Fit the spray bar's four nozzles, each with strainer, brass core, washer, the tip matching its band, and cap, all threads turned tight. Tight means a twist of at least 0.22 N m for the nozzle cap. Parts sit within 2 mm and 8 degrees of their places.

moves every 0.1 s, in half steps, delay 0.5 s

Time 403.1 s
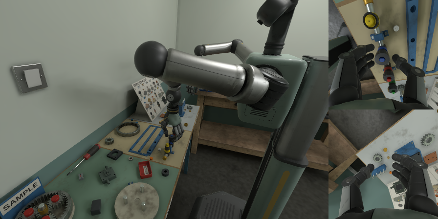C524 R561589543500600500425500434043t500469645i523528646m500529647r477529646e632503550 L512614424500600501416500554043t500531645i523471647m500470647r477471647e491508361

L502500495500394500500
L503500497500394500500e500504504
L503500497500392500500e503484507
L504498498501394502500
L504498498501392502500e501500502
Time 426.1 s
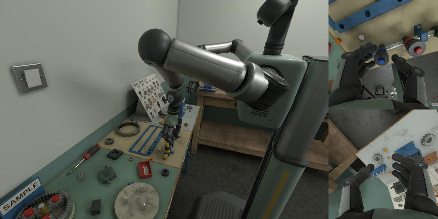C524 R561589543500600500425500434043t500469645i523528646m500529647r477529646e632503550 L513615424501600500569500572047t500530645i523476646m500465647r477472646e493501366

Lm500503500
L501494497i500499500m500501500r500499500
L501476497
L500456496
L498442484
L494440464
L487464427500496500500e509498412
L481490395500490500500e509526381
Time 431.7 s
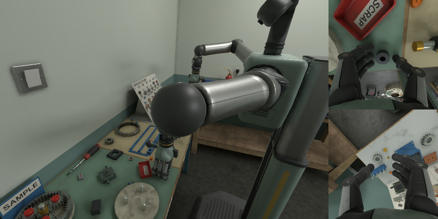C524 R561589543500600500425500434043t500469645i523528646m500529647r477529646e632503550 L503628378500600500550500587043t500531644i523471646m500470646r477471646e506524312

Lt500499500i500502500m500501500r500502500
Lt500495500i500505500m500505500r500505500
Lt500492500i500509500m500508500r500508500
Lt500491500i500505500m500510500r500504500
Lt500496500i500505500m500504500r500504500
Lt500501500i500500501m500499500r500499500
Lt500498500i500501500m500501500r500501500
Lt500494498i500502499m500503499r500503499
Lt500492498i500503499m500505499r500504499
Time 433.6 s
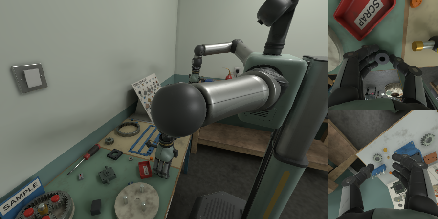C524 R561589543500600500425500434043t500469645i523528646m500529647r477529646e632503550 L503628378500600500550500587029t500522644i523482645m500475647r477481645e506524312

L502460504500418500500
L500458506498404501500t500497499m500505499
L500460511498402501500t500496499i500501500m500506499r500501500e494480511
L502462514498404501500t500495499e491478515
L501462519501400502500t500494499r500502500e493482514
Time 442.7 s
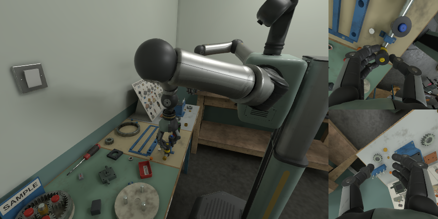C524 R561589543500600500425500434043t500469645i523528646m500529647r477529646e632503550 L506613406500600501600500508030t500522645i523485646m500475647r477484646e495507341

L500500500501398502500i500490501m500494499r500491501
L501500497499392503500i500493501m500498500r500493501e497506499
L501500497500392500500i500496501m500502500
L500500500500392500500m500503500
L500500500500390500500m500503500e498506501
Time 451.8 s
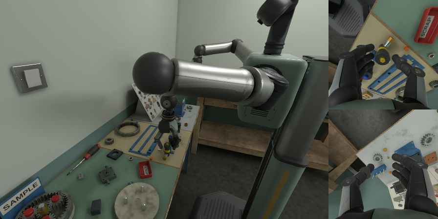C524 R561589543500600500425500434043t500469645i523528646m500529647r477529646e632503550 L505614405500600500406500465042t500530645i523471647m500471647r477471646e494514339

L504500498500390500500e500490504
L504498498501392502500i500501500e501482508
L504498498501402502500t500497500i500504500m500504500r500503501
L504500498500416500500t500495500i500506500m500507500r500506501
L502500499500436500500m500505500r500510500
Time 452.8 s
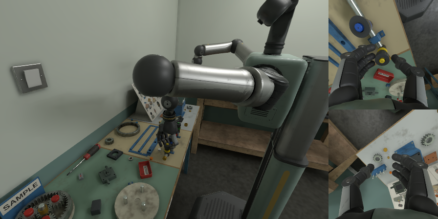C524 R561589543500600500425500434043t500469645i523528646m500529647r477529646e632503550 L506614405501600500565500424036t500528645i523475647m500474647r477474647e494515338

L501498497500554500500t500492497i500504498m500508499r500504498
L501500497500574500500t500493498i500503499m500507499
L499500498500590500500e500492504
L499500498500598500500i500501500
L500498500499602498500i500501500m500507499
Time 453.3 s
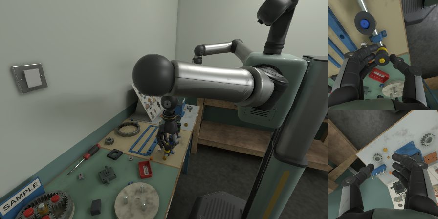C524 R561589543500600500425500434043t500469645i523528646m500529647r477529646e632503550 L506614405501600500569499428032t500523645i523480647m500474647r477480647e494514339

L500500500501604497500t500493498i500502500m500508498r500502500e501490508
L498500501502604499500t500492498
L500498500500604500500t500490497i500503499m500508498r500503500
L501500502500606500500t500489497m500509498
L501500502500606500500e499490509
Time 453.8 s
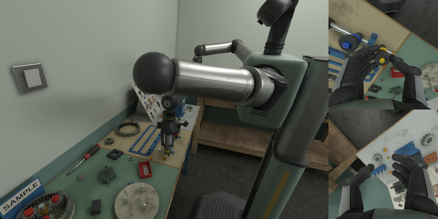C524 R561589543500600500425500434043t500469645i523528646m500529647r477529646e632503550 L506614405500600499498499400029t500522644i523483646m500475647r477484645e494513339

L502498504500604500500r500501500
L503498503499606498500t500491497
L503500503501604497500t500492497e500492506
L505500502502604499500t500493498i500499500r500499500
L505498502500604500500t500494499i500499501m500508498
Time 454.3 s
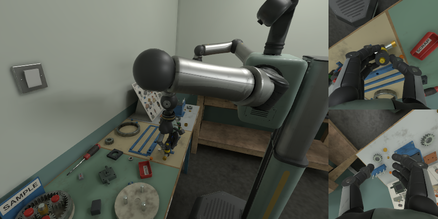C524 R561589543500600500425500434043t500469645i523528646m500529647r477529646e632503550 L505614405500600499416499446028t500521644i523486645m500476647r477486645e494512340

L505500502499602498500t500495499e499490507
L505500502499606498500
L507500501500606500500r500499501
L506500500502604499500t500496499i500499500m500507498
L506498500501604497500r500499501e498508496
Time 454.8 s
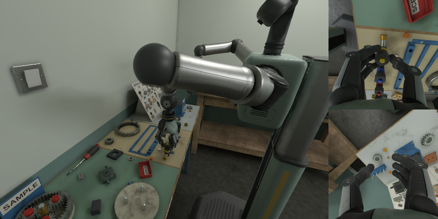C524 R561589543500600500425500434043t500469645i523528646m500529647r477529646e632503550 L505614405499600500408499540028t500521644i523486645m500475647r477487645e494509341

L506498498499604498500t500497499r500499500
L504500498500604500500i500499500m500506498
L504500498500606500500r500499500
L504498498502604499500m500507498
L504498498502604499500t500496499m500508498e502492499
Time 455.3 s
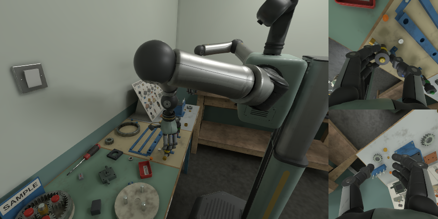C524 R561589543500600500425500434043t500469645i523528646m500529647r477529646e632503550 L506614406500600500483500599029t500522645i523485646m500475647r477485646e494508342

L503500497500606500500t500495499i500501500m500509498r500501500
L503500497500594500500
L504498498499576498500
L502498499499550498500i500501500
L502500499500522500500t500496499e500492504
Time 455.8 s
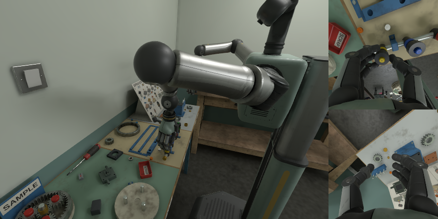C524 R561589543500600500425500434043t500469645i523528646m500529647r477529646e632503550 L506614406500600501573500568029t500522645i523484646m500475647r477484646e494508341

Lt500497499i500499500m500508498
L502498499t500498499r500499500
Lt500499499m500507498
Lt500499500m500503499
Lt500499500i500501500m500499500r500501500
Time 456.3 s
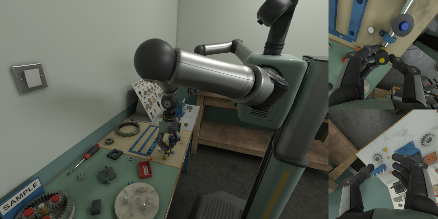C524 R561589543500600500425500434043t500469645i523528646m500529647r477529646e632503550 L506614405501600500600499507029t500521645i523485646m500474647r477485646e494507342

L502498499500496500500t500499500i500501500r500499500
L502498499500492500500t500501500i500499500m500499500
L502500499500482500500m500499500r500498500
L502500499500466500500t500502500i500497500m500499500r500498500
L500500500500440500500t500505500i500494500m500495500r500494500
L500498500501412502500t500508500i500489501m500493500r500489501
L499498498501398502500i500489501m500495500r500489501e499506498
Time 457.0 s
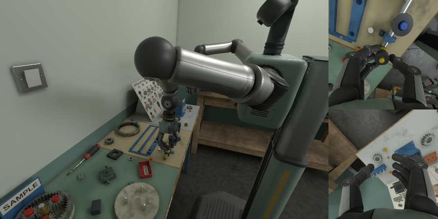C524 R561589543500600500425500434043t500469645i523528646m500529647r477529646e632503550 L506614405500600500600500508031t500522645i523485646m500473647r477485646e495506342

L499500498500392500500m500498500
L500500500500390500500m500501499
L500498500499390503500m500502499e497508503
L499498498499394503500m500503499
L499498498501392502500m500503500e499506498
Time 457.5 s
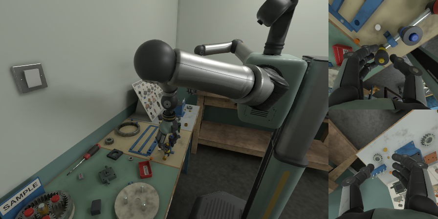C524 R561589543500600500425500434043t500469645i523528646m500529647r477529646e632503550 L506614406500600500586500551039t500526645i523479646m500469647r477479646e494508342

L499500498500392500500
L499498498500392500500
L499500498501392502500e498506501
L501500497501394502500
L501498497500392500500
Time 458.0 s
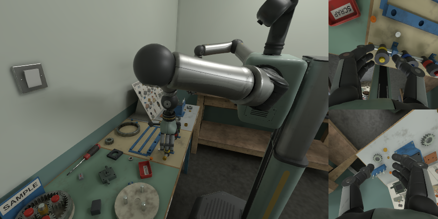C524 R561589543500600500425500434043t500469645i523528646m500529647r477529646e632503550 L506614406500600500502500600044t500530645i523472647m500469646r477472647e494510341

L500498496500394500500e500506500
L500500496498392501500
L501498497498390501500
L503498497501392502500
L503500497501394502500e500504500
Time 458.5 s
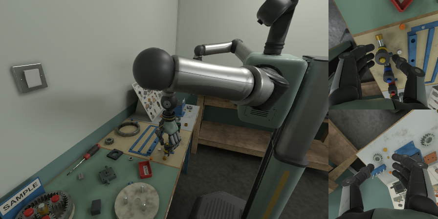C524 R561589543500600500425500434043t500469645i523528646m500529647r477529646e632503550 L505614406499600500415499553042t500531645i523471647m500471647r477472647e494512340

L503500497500392500500
L503498497500392500500
L503498497500390500500e500508496
L503498497501392502500
L504498498501392502500
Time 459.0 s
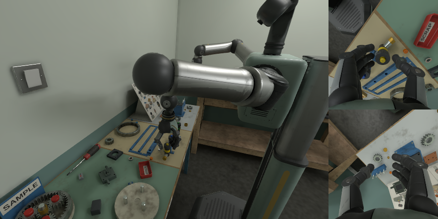C524 R561589543500600500425500434043t500469645i523528646m500529647r477529646e632503550 L505614405500600500410499456042t500531645i523471647m500471647r477472647e494514339

L504500500500390500500e499504503
L504500498500402500500
L502498499498416501500
L502498499500436500500
L502498499501458502500
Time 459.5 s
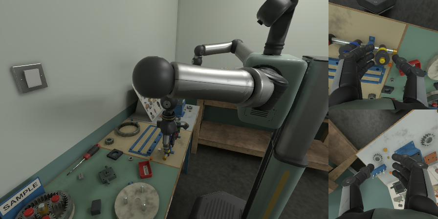C524 R561589543500600500425500434043t500469645i523528646m500529647r477529646e632503550 L506614405500600500490500400042t500531645i523471647m500471647r477472647e494516338

L501500497501476502500
L502500499500490500500
hold
hold
Lr500501500
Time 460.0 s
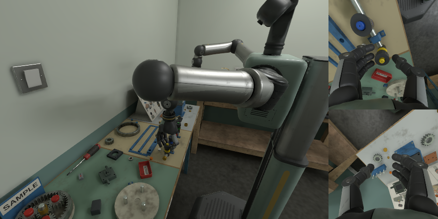C524 R561589543500600500425500434043t500469645i523528646m500529647r477529646e632503550 L506614405501600500568499427042t500531645i523471647m500471647r477472647e494517338

L501498497500502500500t500496500i500504500m500504500r500504500
Lt500493500i500507500m500507500r500508500
L501498497500502500500t500489500i500510500m500510500r500510500
L502500499500506500500t500494500i500504500m500504500r500501500
L504500498500516500500t500497498i500500499m500502499r500500499e499494503
L503500497500530500500t500491496i500502498m500505497r500502498e500480504
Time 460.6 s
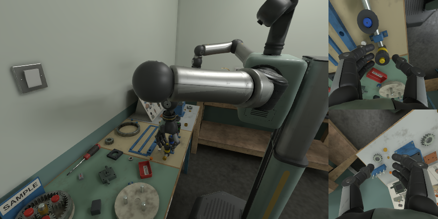C524 R561589543500600500425500434043t500469645i523528646m500529647r477529646e632503550 L506614405500600500576500435042t500531645i523471647m500471647r477472647e494518338

L501498497500552500500t500484493i500506497m500510496r500508497e501474513
L499498498500572500500i500507498m500512497
L499498498502588499500t500484494i500508498m500515496r500508498e502490506
L498498501502598499500m500516496r500506499
L499498503500604500500i500504499m500517496
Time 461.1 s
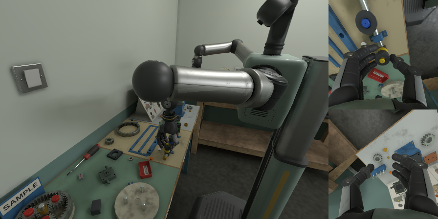C524 R561589543500600500425500434043t500469645i523528646m500529647r477529646e632503550 L506614405501600500572499430031t500523645i523479646m500475647r477478647e494517338

L499498503500608500500t500484494e499492509
L499498503499608498500i500502500m500518495
L502498504499608498500r500503499
L502498504502608499500m500518495
L502498504502608499500
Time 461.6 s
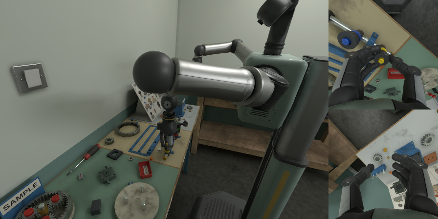C524 R561589543500600500425500434043t500469645i523528646m500529647r477529646e632503550 L506614404500600500509500400027t500519643i523487643m500474646r477487644e494513339

L503498503500608500500
L504498505500608500500
L506498504500606500500e499488507
L505498502500608500500
L507498501499606498500
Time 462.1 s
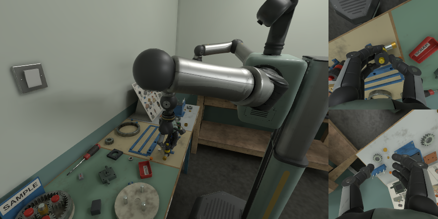C524 R561589543500600500425500434043t500469645i523528646m500529647r477529646e632503550 L505614405500600499421500439027t500520643i523489643m500475647r477488644e494512339

L507498501499602498500e499494507
L506498500502588499500
L506498500502572499500
L506498500500556500500e499494509
L506498498500542500500
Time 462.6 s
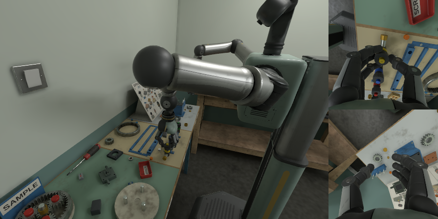C524 R561589543500600500425500434043t500469645i523528646m500529647r477529646e632503550 L505615406499600500407499536027t500520643i523489643m500475647r477489643e494510341

L506498498500536500500
L506498498500536500500
L506498498499536498500
L506498498499536498500
L506498498500534500500
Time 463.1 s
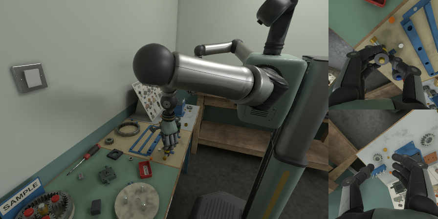C524 R561589543500600500425500434043t500469645i523528646m500529647r477529646e632503550 L505615406499600500457499590027t500519643i523489643m500475647r477489643e494509342

L505498496502534499500t500483494i500502500m500519494r500503499e503494501
L505498496502536499500
L505498496500536500500
L505498496500536500500
L505498496500534500500
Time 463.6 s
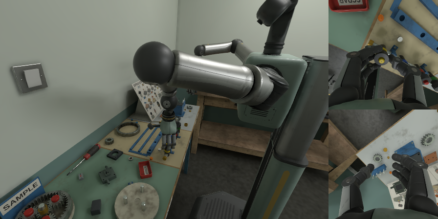C524 R561589543500600500425500434043t500469645i523528646m500529647r477529646e632503550 L505615406500600500490500599027t500519643i523489643m500474647r477489643e494508342

L505498496500534500500e498508496
L503498497499536498500
L503498497499536498500
L503498497500536500500
L503498497500536500500
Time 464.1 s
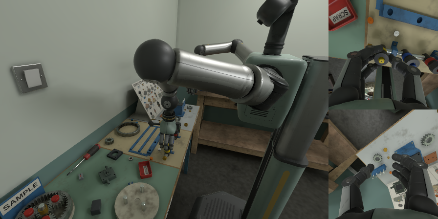C524 R561589543500600500425500434043t500469645i523528646m500529647r477529646e632503550 L506615406500600501523500597027t500519644i523490644m500474647r477490643e494507342

L502498495500534500500
L502498495500526500500
L501498497500516500500
L501498497500514500500
L501498497500512500500
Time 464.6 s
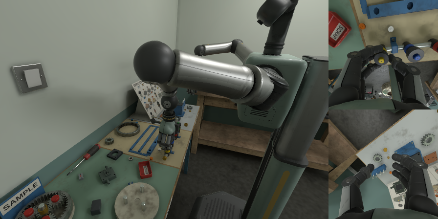C524 R561589543500600500425500434043t500469645i523528646m500529647r477529646e632503550 L506615406500600500554500584027t500519644i523490644m500474647r477490643e494508342

L501498497500512500500t500484494i500502499m500521494r500501500
L501498497500514500500
L501498497500514500500
L501498497500512500500
L501498497500496500500
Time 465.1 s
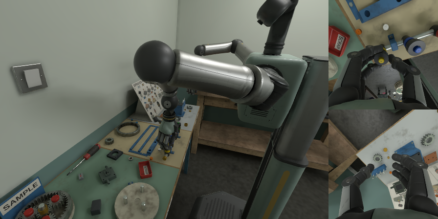C524 R561589543500600500425500434043t500469645i523528646m500529647r477529646e632503550 L506615406500600500570500571027t500519644i523490644m500474647r477491643e494508342

hold
hold
hold
hold
L501500497500508500500
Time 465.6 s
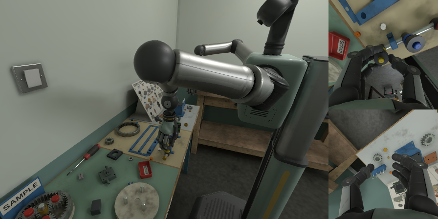C524 R561589543500600500425500434043t500469645i523528646m500529647r477529646e632503550 L507615406500600500578500563027t500519644i523491643m500474647r477491643e494508342

L501500497500516500500
L501498497500518500500
L501498497502518499500t500485495r500499500
hold
hold
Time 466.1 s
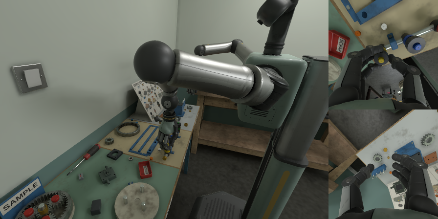C524 R561589543500600500425500434043t500469645i523528646m500529647r477529646e632503550 L506615406500600500575500566027t500519644i523491643m500474647r477491643e494508342

hold
Lt500489496i500500499m500516496
Lt500496499i500500499m500506499
Lt500501500i500499500m500499500
Lr500499500
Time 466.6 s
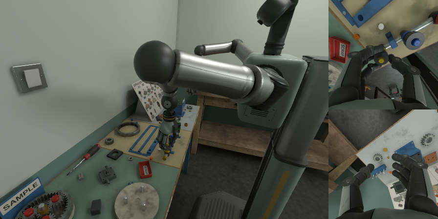C524 R561589543500600500425500434043t500469645i523528646m500529647r477529646e632503550 L507614406501600500583499556027t500519644i523491643m500474647r477490643e494508342

Lt500501500i500499501
Lt500501500i500498501m500499500r500498500
Lt500503500i500496501m500497500r500496501
Lt500508500i500487502m500494500r500487502
Lt500511499i500479502m500493499r500482502
Lt500508500i500482502m500496499r500486502
Li500490501m500500499
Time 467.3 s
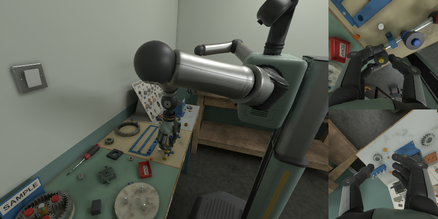C524 R561589543500600500425500434043t500469645i523528646m500529647r477529646e632503550 L506614406501600500583499556032t500521645i523490643m500471648r477489643e494508342

Li500497501m500502500r500497501
Li500500501m500503500r500498501
Lm500503500
Lm500503500r500499500
Lm500503500
hold
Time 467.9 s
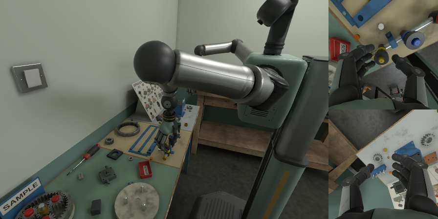C524 R561589543500600500425500434043t500469645i523528646m500529647r477529646e632503550 L506614406501600500583499556047t500530645i523471646m500466647r477473646e494508342

L502496499
L502480499
L499460498
L487440490500492500500
L470432480498480501500
L444438465498470501500e524476449
L419448451500464500500e526490444
L407458443500462500500e525498444
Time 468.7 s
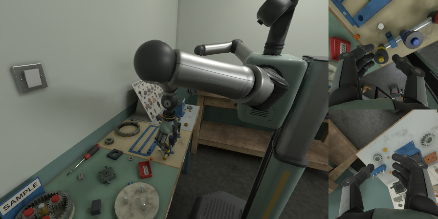C524 R561589543500600500425500434043t500469645i523528646m500529647r477529646e632503550 L507613406501600500583499556042t500531645i523471647m500471647r477471646e495507341

L409466442500464500500
L421470450498468501500
L438476461498474501500
L459484474499482503500
L474490485499490503500
